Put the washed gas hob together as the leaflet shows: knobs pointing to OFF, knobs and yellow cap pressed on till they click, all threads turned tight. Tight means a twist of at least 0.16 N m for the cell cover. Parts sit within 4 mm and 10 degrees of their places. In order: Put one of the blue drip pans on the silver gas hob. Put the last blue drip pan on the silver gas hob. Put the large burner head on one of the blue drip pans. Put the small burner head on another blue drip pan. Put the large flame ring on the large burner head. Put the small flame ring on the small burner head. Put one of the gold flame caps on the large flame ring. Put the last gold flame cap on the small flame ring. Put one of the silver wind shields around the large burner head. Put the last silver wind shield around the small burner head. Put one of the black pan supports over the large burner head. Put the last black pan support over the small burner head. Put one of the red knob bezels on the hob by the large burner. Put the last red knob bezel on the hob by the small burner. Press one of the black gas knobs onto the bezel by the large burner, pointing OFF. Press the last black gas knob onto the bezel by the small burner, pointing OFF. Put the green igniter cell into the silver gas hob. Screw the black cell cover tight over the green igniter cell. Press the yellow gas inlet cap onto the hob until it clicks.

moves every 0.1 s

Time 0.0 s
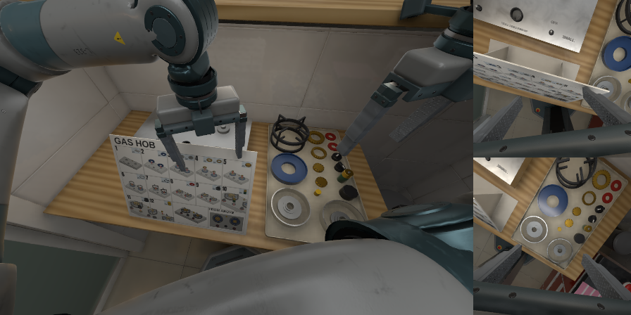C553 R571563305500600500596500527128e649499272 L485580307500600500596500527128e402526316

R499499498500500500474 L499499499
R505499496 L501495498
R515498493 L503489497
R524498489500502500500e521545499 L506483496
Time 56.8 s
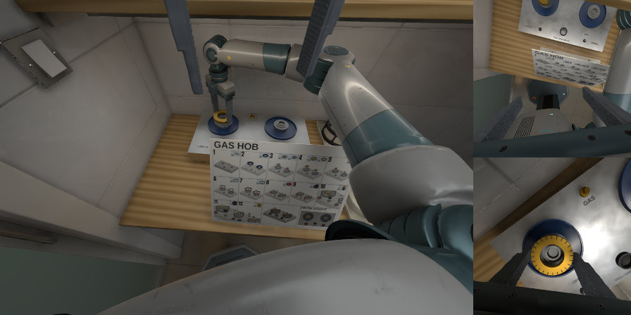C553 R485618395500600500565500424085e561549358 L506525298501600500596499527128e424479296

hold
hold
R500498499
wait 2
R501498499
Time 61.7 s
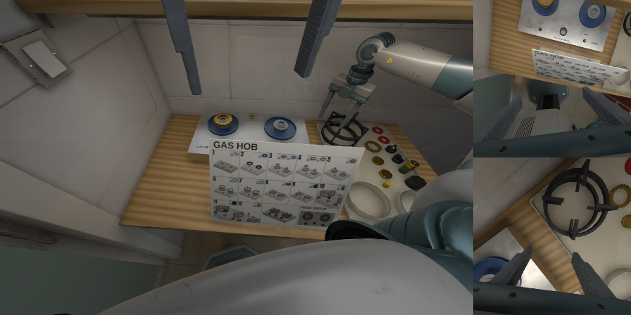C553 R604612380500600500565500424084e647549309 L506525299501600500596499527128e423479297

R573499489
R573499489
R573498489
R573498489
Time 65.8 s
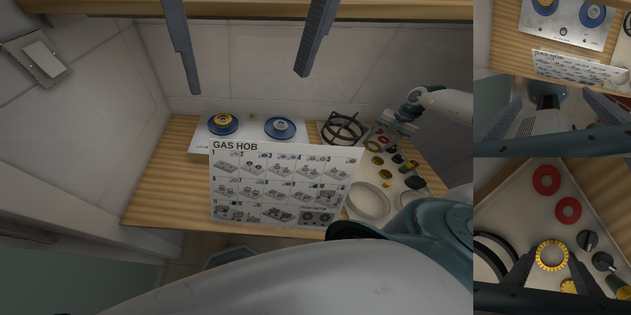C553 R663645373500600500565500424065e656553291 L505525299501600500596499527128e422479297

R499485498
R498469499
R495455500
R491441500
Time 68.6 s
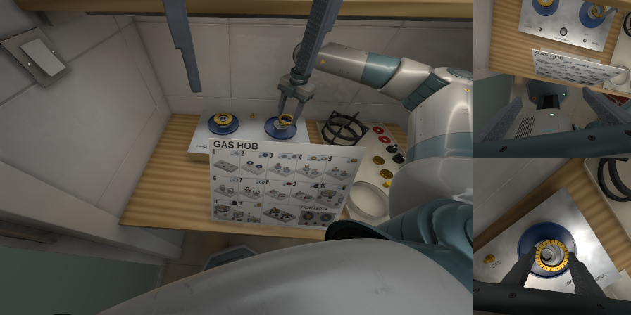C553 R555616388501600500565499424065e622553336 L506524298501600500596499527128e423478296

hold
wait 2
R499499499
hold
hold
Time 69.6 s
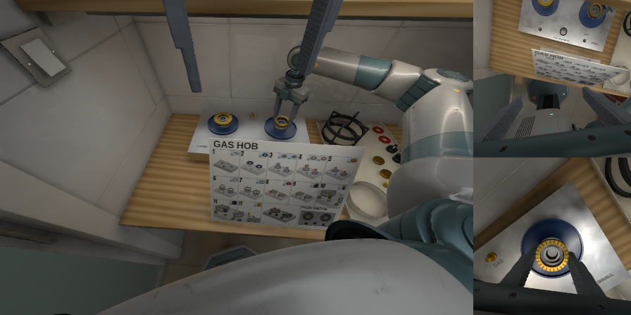C553 R552619388500600500565500424065e620554337 L506524298501600500596499527128e423478296

R499505499
R499504499
hold
R500501499
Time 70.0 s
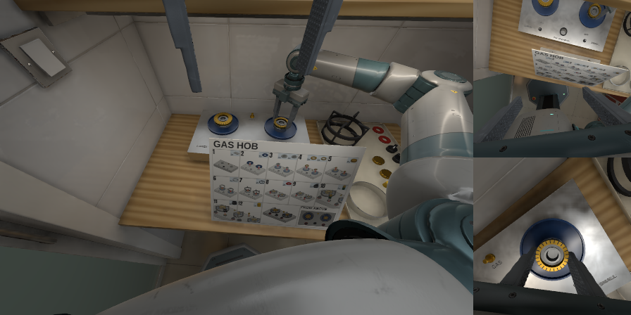C553 R552621388500600500565500424065e620555337 L506524298501600500596499527128e423478296

hold
hold
hold
R499499498500500500515
hold
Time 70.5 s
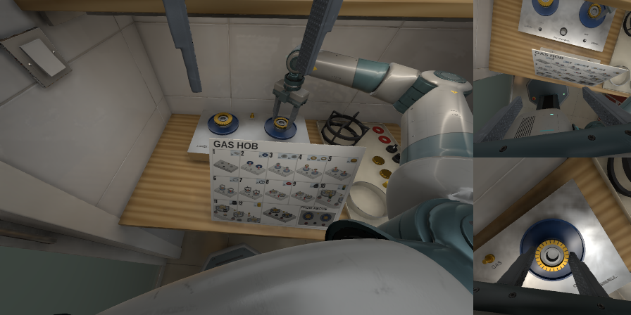C553 R552621388500600500565500424080e620555337 L506524298501600500596499527128e423478296

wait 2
R500498499
R500492499
R502485498
R512476495
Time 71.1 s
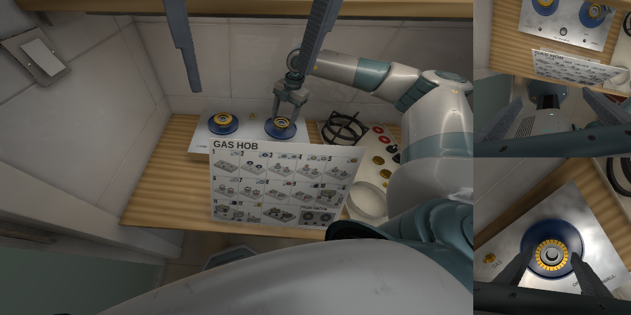C553 R552620388500600500565500424080e620555337 L506524298501600500596499527128e423478296

R525471490
R542475484
R555483479500499500480
R563491477e543495459
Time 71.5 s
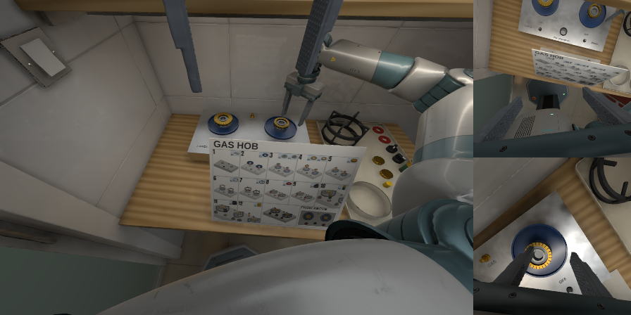C553 R563612384500600500565500424062e629552330 L506524298501600500596499527128e423478296

R566495476e543494456
R566497476
R566498476
R566498476
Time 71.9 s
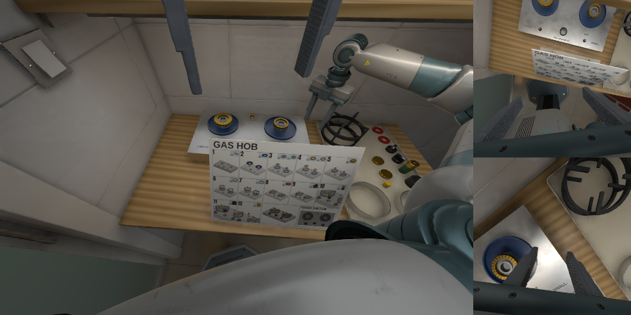C553 R584612377500600500565500424060e642551315 L506525299501600500596499527128e423479297

R567498475
R567498475
R567498475
R567498476
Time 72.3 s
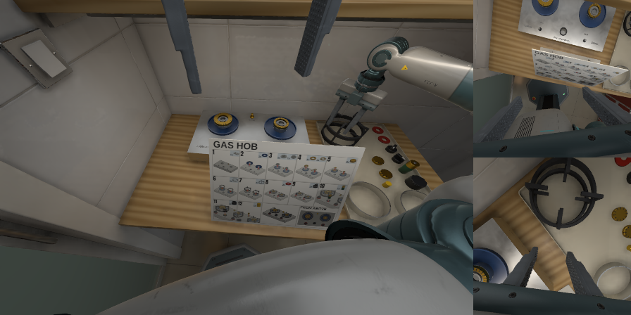C553 R606612369500600500566500424060e653550298 L506525299501600500596499527128e423479297

R567498476
R567499476
R566502476
R565510476
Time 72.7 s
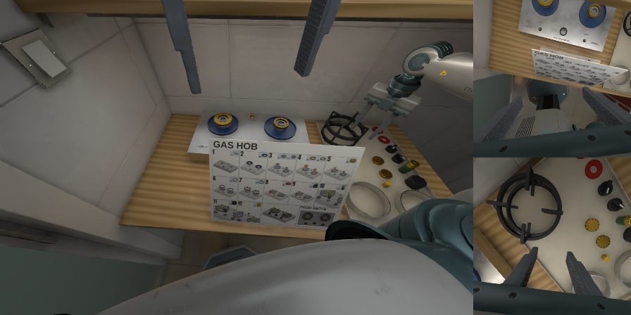C553 R628612362500600500565500424060e659549283 L505525299501600500596499527128e423479297

R562520477
R556532479
R550542482
R542548484e503502485 Le502501502
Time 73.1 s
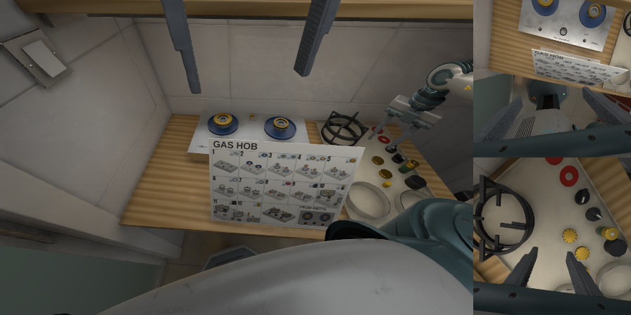C553 R647621356500600500565500424060e661547272 L505525299501600500596499527128e422479297

R536549487
R527540489
R520529492
R511516495
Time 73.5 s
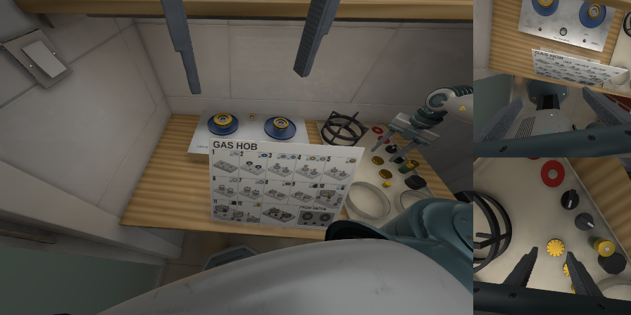C553 R657635352500600500565500424060e662548269 L505525299501600500596499527128e422479297

hold
hold
hold
hold
R499505498
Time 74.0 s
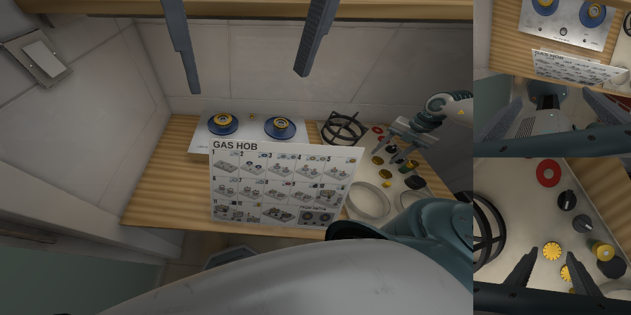C553 R658638352500600500565500424060e662548269 L505525299501600500596499527128e422479297

R499511499
R499514499
R500512499
R500508499
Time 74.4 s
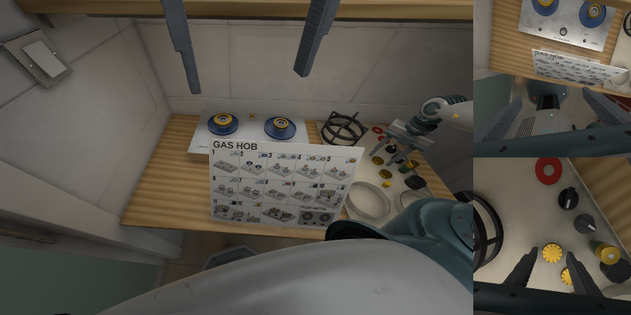C553 R658642352500600500565500424060e662548270 L505525299501600500596499527128e422479297

R500504499
hold
hold
hold
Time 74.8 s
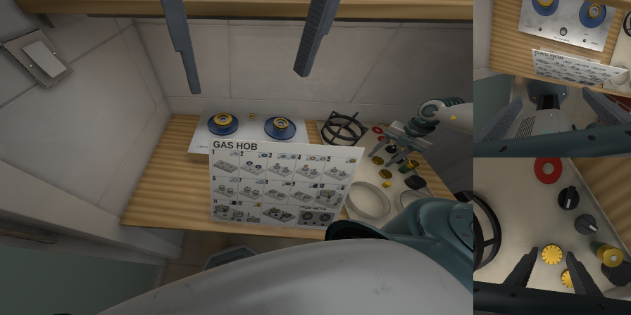C553 R658643352500600500565500424060e662549271 L505525299501600500596499527128e422479297

R499499499500500500470
hold
hold
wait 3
R499493498
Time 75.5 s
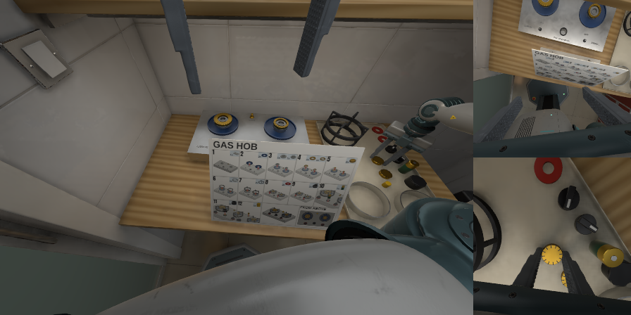C553 R658643352500600500565500424043e662549271 L505525299501600500596499527128e422479297

R498485499
R491471501
R482458504
R468451506
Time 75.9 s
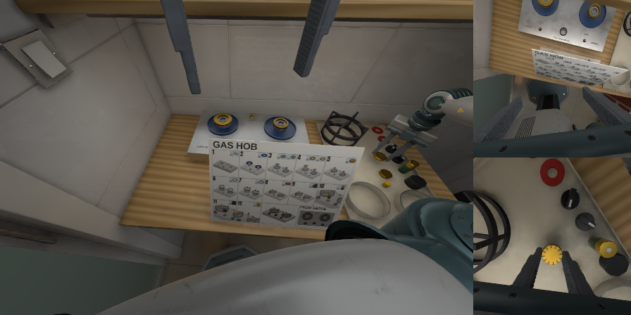C553 R655634353500600500565500424043e662548270 L505525299501600500596499527128e422479297

R457449509
R448452512
R443455513
R438462514
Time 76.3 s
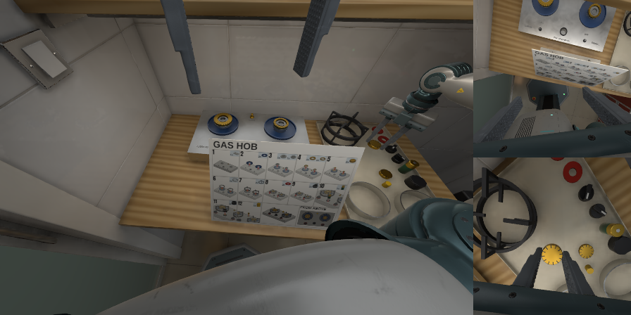C553 R639619357501600500565500424043e661548273 L505525299501600500596499527128e422479297

R435468515
R432477516
R430485516
R429492516
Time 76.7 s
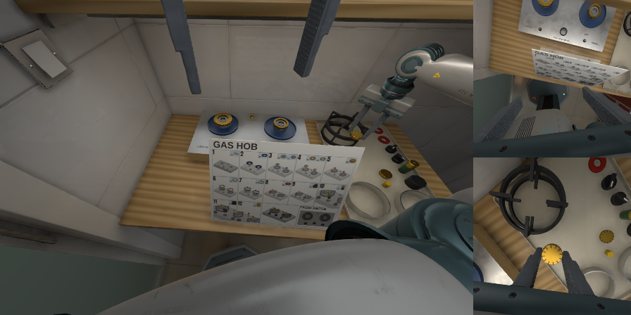C553 R617612362501600500565500424043e658549286 L505525299501600500596499527128e423479297

R428496516e479503551 Le502500501
R428498517
R428498517
R428498516
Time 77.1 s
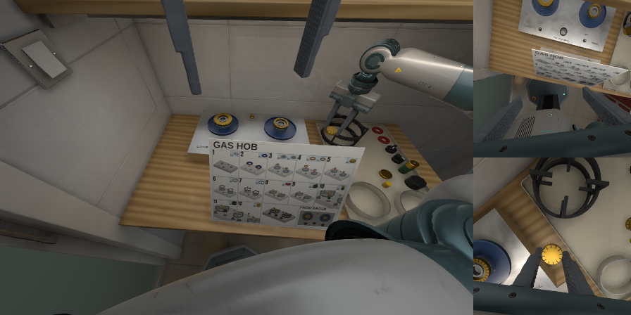C553 R594612368501600500565499424043e651550302 L505525299501600500596499527128e423479297

R428498516
R427498516
R427498516
R428499516e454501552
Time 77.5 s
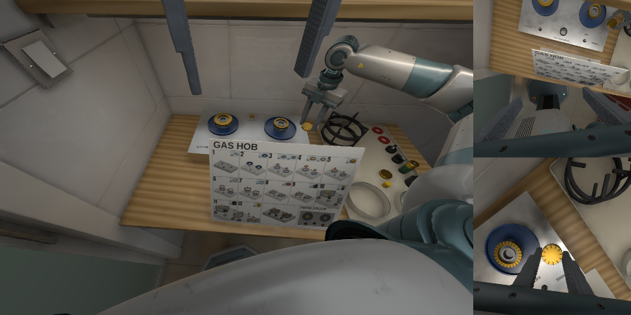C553 R571612374501600500565499424043e639552319 L506525299501600500596499527128e423479297

R428498517
R428498517
R427498516
R428498516
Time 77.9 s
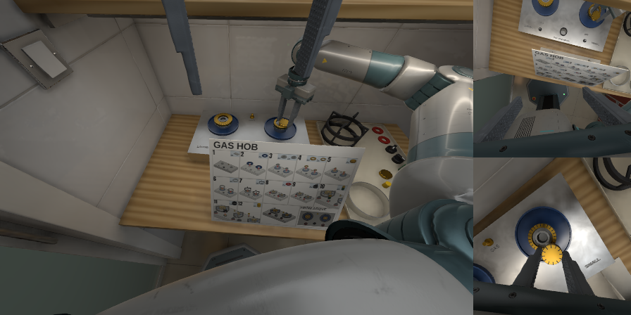C553 R548612379501600499565499424043e623552335 L506525298501600500596499527128e423479297

R428498516
R428498516
R427498516e436498533
R427499516
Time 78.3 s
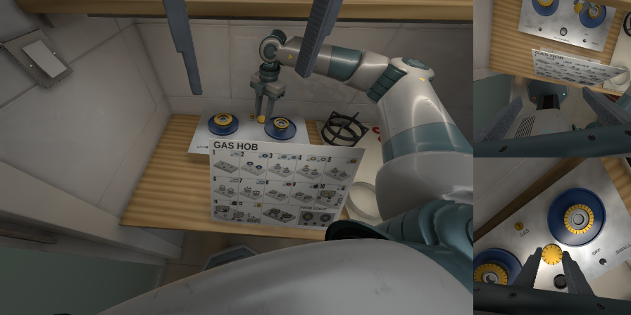C553 R525612385501600499565499424043e603552347 L506525298501600500596499527128e423479297

R428499517
R428499517
R429500516
R431504515
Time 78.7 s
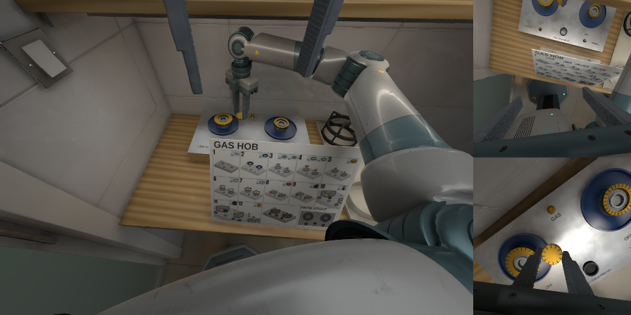C553 R502612391501600499565499424043e582551355 L506525298501600500596499527128e424479296

R436509514
R449511511
R463510508
R479506504
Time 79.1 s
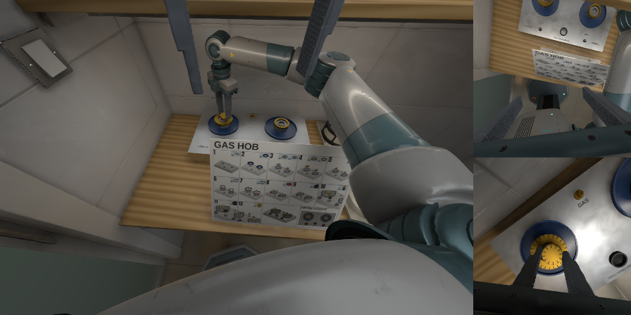C553 R487615395501600499565499424043e564552358 L506525298501600500596499527128e424479296

hold
hold
hold
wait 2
R500501499
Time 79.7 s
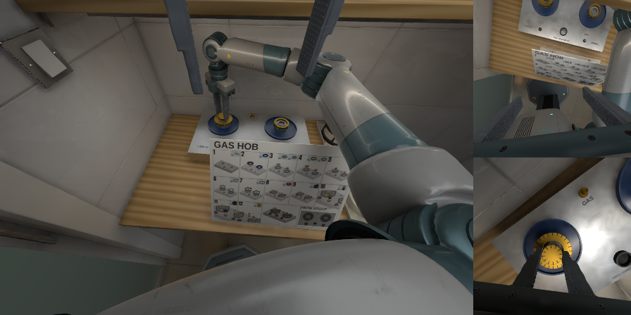C553 R485616395500600500565500424043e561553358 L506525298501600500596499527128e424479296

R500504498
R501508498
R500509498
R500506498
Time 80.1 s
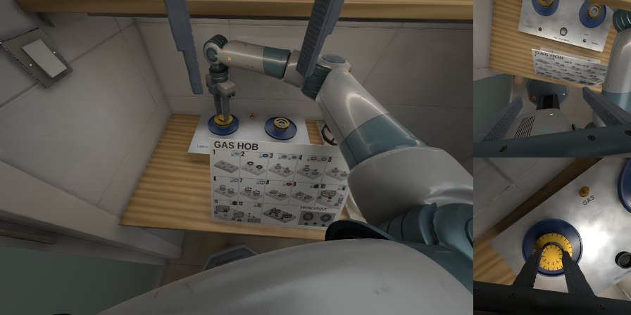C553 R485618395500600500565500424043e561554358 L506525298501600500596499527128e424479296

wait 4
R500499499
hold
R500500499
hold
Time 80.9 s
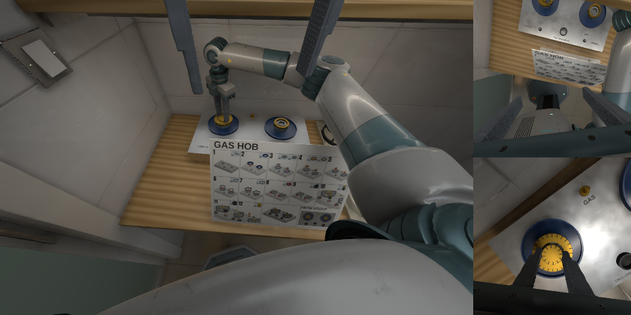C553 R485619395500600500565500424043e561555358 L506525298501600500596499527128e424479296

hold
hold
R500499499500501500513
hold
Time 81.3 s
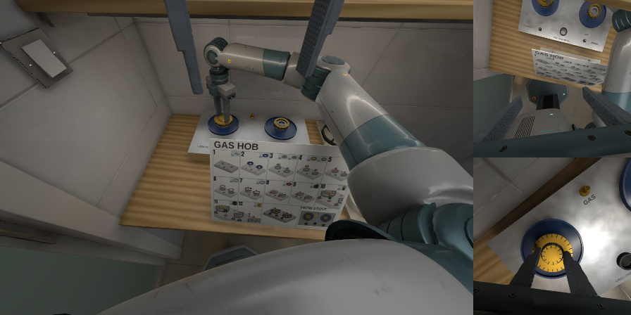C553 R485619395500600500565500424056e562555358 L506525298501600500596499527128e424479296

hold
hold
R500498498
R500494498
R502488498
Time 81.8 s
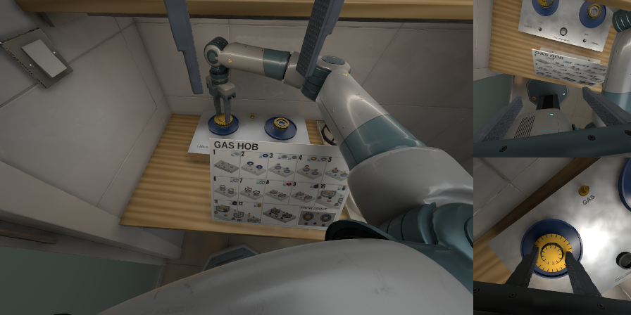C553 R485619395500600500565500424056e562555358 L506525298501600500596499527128e424479296

R512479494
R525474490
R542477484
R555485479500499500504
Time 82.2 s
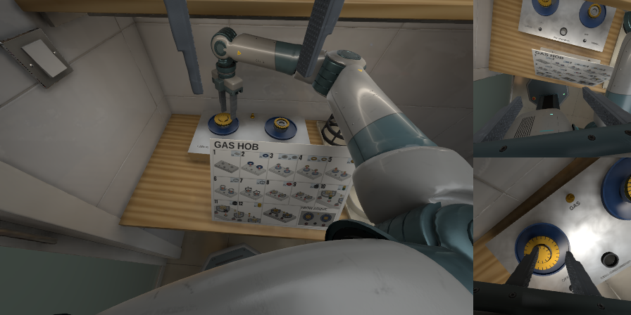C553 R494612392500600500565500424057e569551357 L506525298501600500596499527128e424479296

R564494476
R568499475
R569502474
R568502474
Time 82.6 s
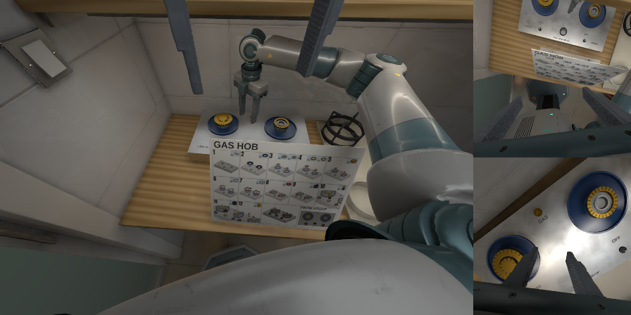C553 R516612385500600501565501424060e591552352 L506525298501600500596499527128e424479296

R568502474e564499473
R568502474
R568502474
R568502473
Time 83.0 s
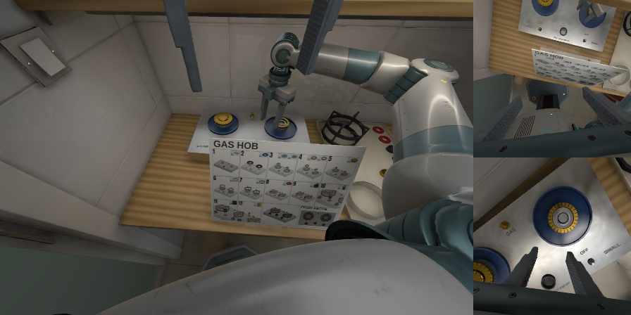C553 R538612377500600501565501424060e612551343 L506524298501600500596499527128e424478296

R568502474
R568503474
R568504475
R568506474
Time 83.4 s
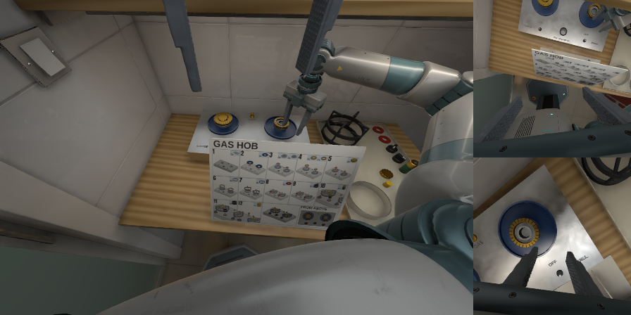C553 R560613369500600500565500424060e631552328 L506524298501600500596499527128e423479296

R567509475
R567511475e544496445
R566513475
R566514475
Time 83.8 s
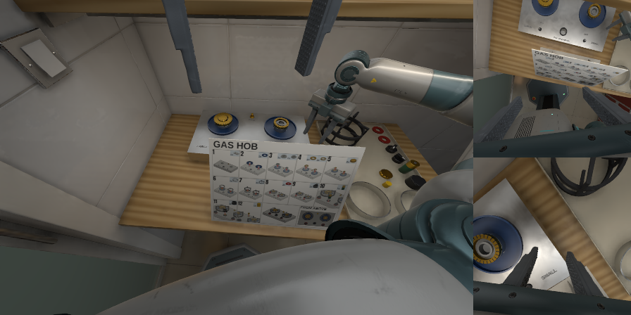C553 R581618361500600500565500424060e646552310 L506525299501600500596499527128e423479297

R566516474
R566515475
R567515475
R566515475
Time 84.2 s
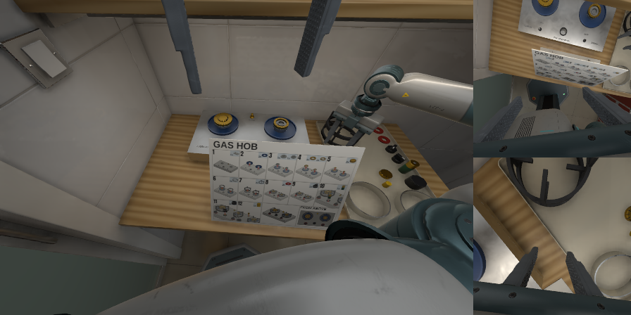C553 R603623354500600500565500424060e656551291 L505525299501600500596499527128e423479297

R567515475
R566515475
R566515475
R566515475
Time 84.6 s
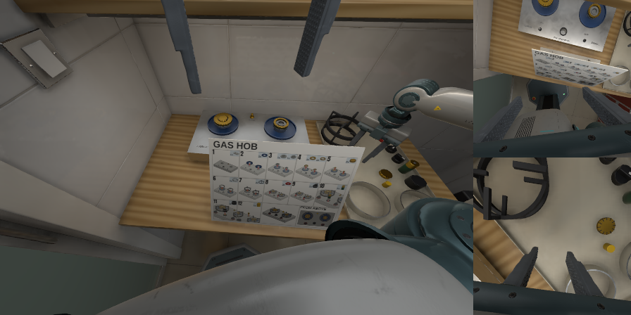C553 R624629346500600500565500424060e661548273 L505525299501600500596499527128e423479297

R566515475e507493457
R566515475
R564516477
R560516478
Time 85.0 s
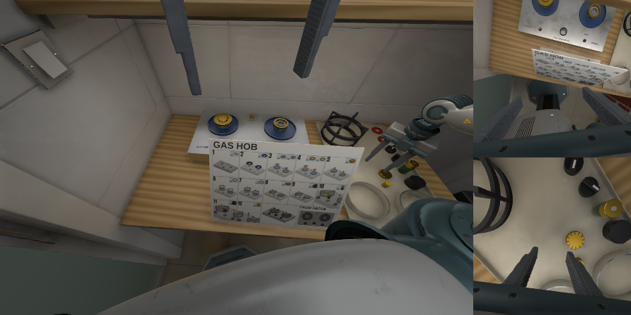C553 R645635339499600500565500424060e663546259 L505525299501600500596499527128e422479297

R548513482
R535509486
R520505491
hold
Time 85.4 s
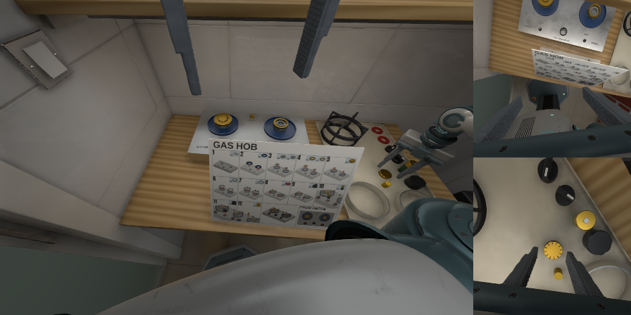C553 R657638335500600500565500424060e663544254 L505525299501600500596499527128e422479297

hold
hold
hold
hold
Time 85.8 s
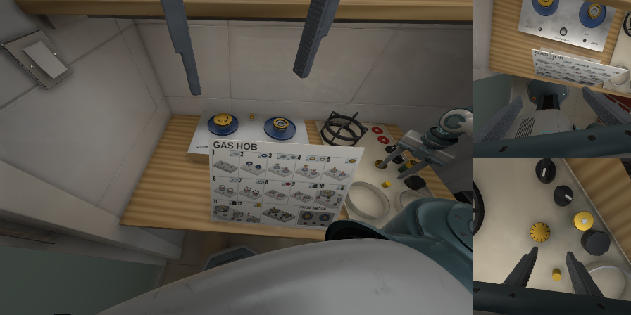C553 R657638334500600500565500424060e663544254 L505525299501600500596499527128e422479297

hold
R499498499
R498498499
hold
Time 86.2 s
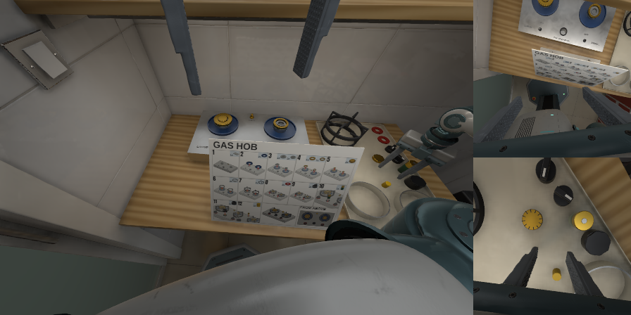C553 R657638334500600500565500424060e663544254 L505525299501600500596499527128e422479297

hold
hold
R501498510
R504498522
R507498540
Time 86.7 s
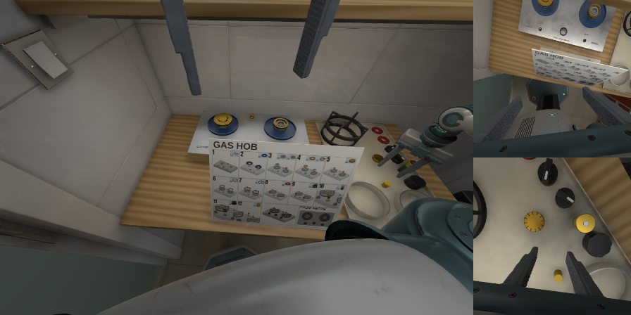C553 R657638337500600500565500424060e663544256 L505525299501600500596499527128e422479298

R509499551
R508499549
R506499538
R503499522
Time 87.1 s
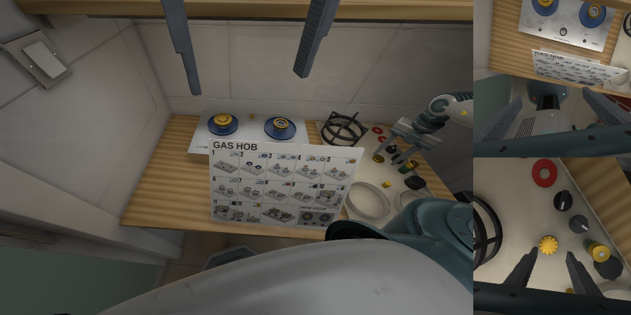C553 R660638352500600499565500424060e662547270 L505525299501600500596499527128e422479297

hold
hold
hold
hold
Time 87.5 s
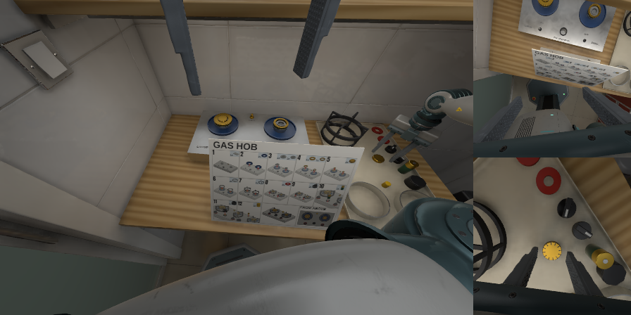C553 R661638355500600500565500424060e661548273 L505525299501600500596499527128e422479297

hold
R499504499
R499510498
R499513498
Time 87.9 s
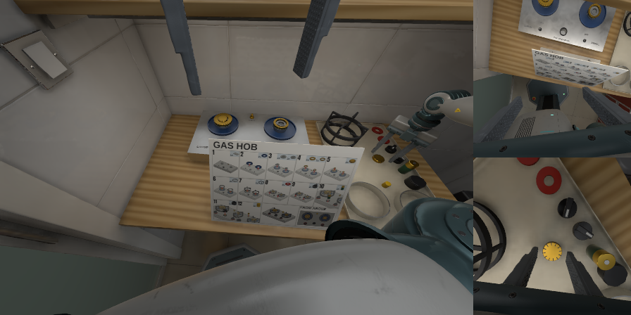C553 R661640355500600500565500424060e661548273 L505525299501600500596499527128e422479297

R500512499
R500508499
R500505499
hold
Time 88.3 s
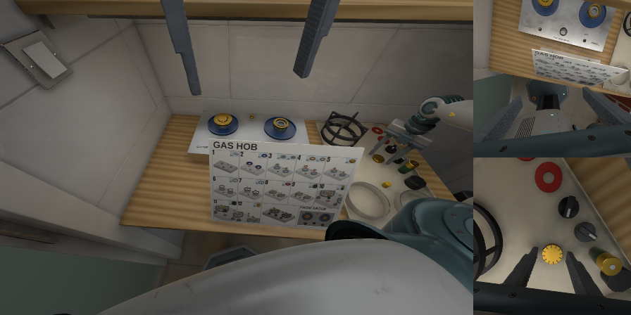C553 R661643355500600500565500424060e661548274 L505525299501600500596499527128e422479297

hold
hold
R499498499500501500470
hold
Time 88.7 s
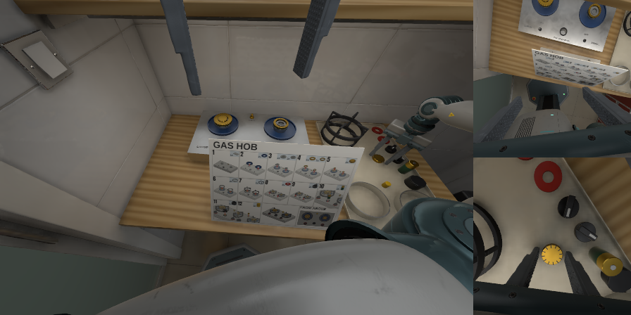C553 R661644355500600500565500424043e661548274 L505525299501600500596499527128e422479297

hold
hold
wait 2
R499493499
R498485499e502502497
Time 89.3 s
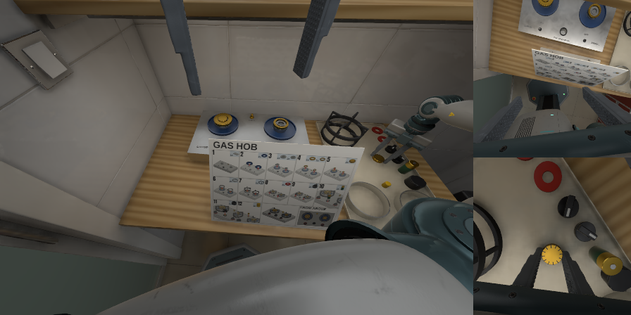C553 R661643355500600500565500424043e661548274 L505525299501600500596499527128e422479297

R493470501e501502495
R486457503
R475447506
R465443509
